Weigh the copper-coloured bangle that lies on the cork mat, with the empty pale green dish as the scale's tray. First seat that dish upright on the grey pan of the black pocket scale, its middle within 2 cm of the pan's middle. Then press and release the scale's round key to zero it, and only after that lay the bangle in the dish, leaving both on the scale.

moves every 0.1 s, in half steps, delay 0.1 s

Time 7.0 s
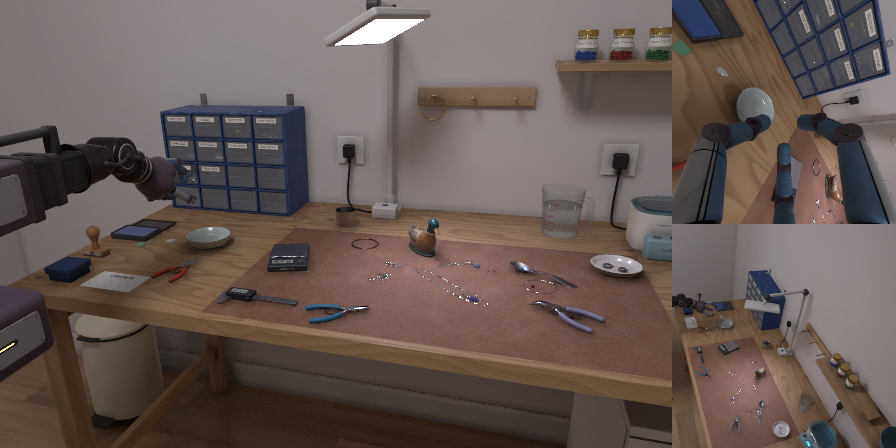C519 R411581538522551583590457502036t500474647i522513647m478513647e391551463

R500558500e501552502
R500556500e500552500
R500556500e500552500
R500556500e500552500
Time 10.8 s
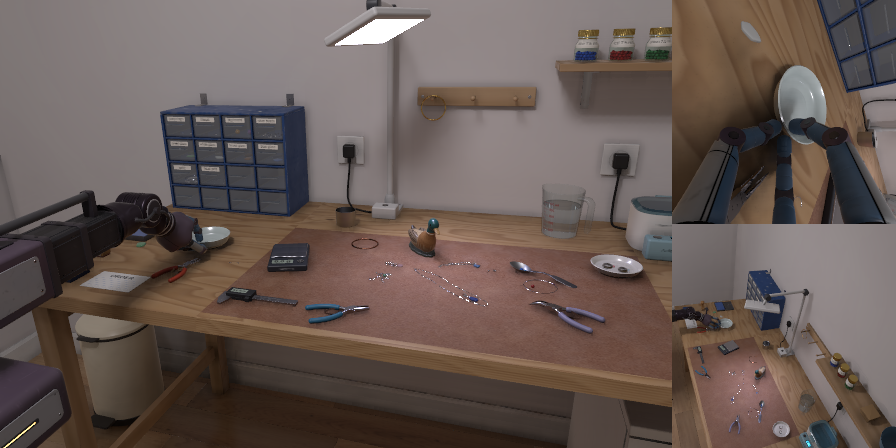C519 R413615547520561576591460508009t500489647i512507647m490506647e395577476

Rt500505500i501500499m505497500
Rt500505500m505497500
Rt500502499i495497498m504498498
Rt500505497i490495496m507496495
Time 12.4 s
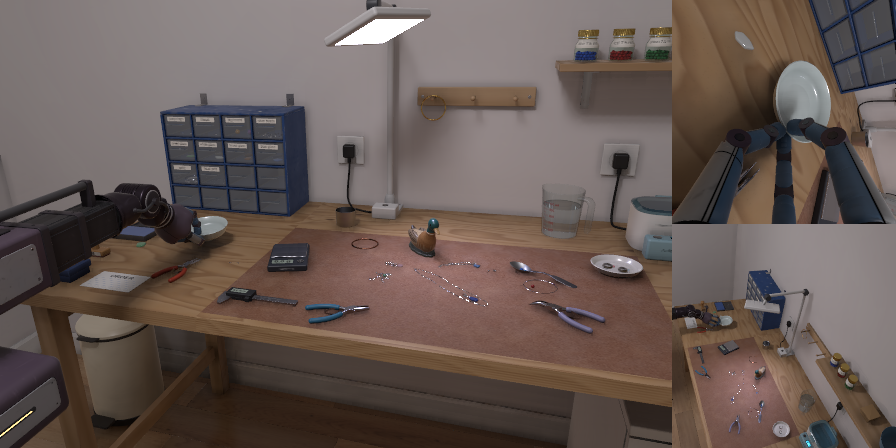C519 R413609547520561576591460508002t500494646i511506646m494504646e395573476

Rt500510494i485492491m514492490
Rt500511493i484491490m515491489
Rt500511494
hold
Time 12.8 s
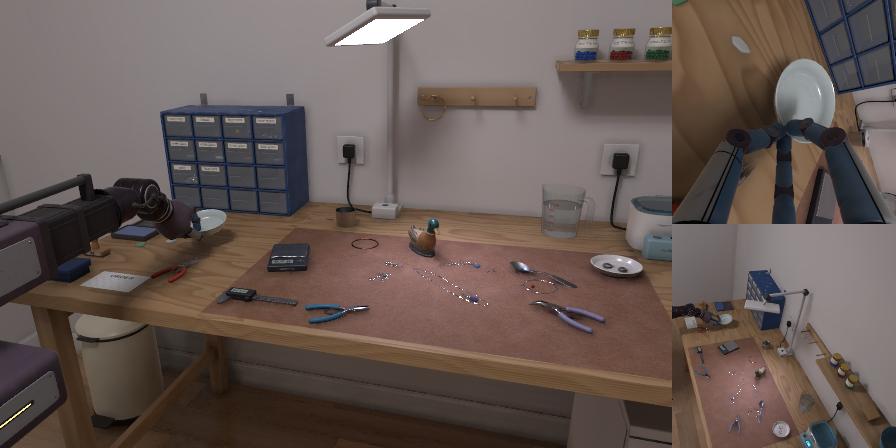C519 R413608547520562576591460508000t500494645i510505646m494504646e395570476

hold
R518490491506504500500
R541480484512508497500
R569476472514512497500
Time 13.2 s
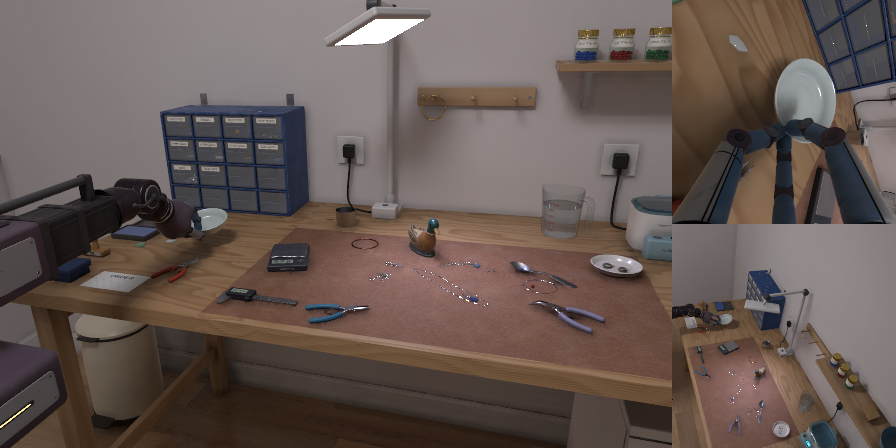C519 R415607547521560577591460506000t500494645i510505646m494503646e395570476

R586476467513514495500
R599482462509516496500
R603488461507518497500
R598492460504516499500
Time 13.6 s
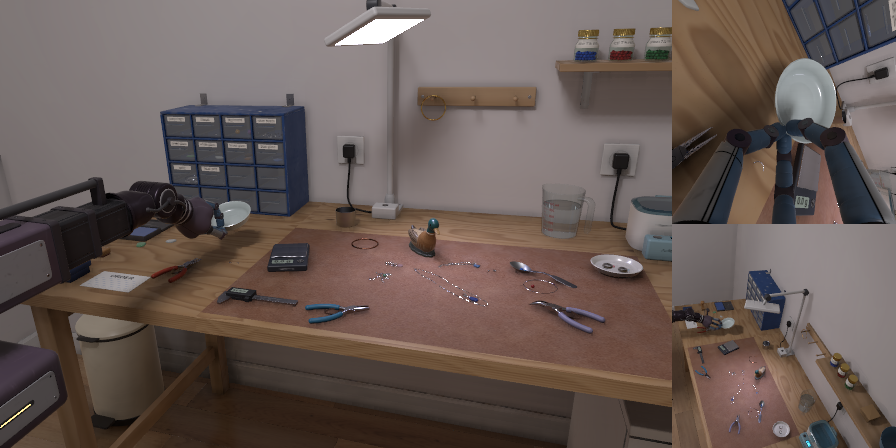C519 R434603540531553579590458493000t500494645i510505646m494503646e406570468

R593498463502516499500
R585502464498514501500
R576506465496514501500
R568512466494512502500
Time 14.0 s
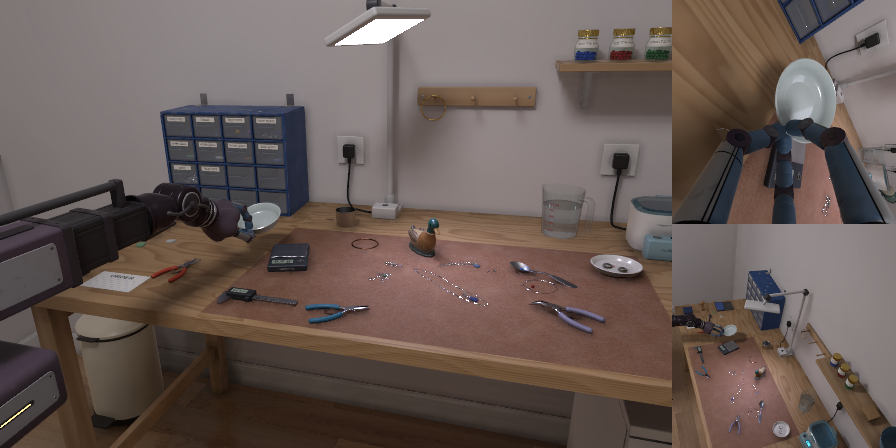C519 R451603533538554575590458485000t500494645i510505646m494503646e416570464

R560516472491512504500
R550520475490510506500
R540524482488508507500
R529522486488504507500
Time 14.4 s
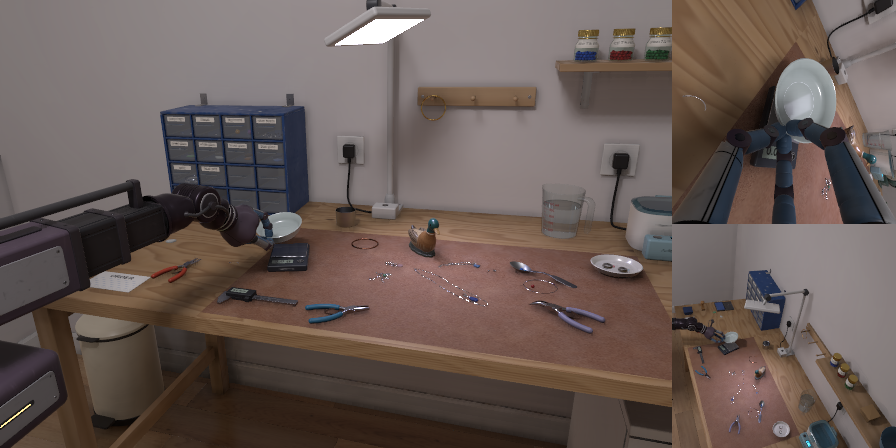C519 R460606528540559570590460482000t500494645i510505646m494503646e422570464

R519520493490502506500
R511516496491502506500
R506512498493502503500
R504506499
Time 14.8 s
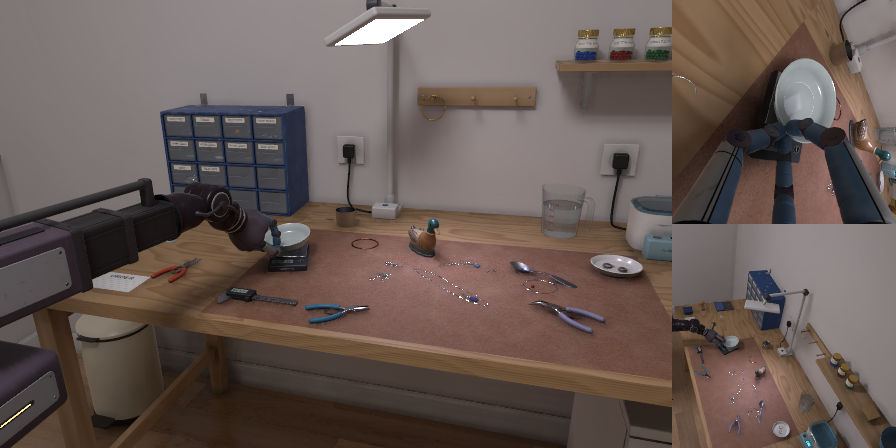C519 R463610527539565565591463483000t500494645i510505646m494503646e427570465

R499502498498500501500
R499500498
hold
hold
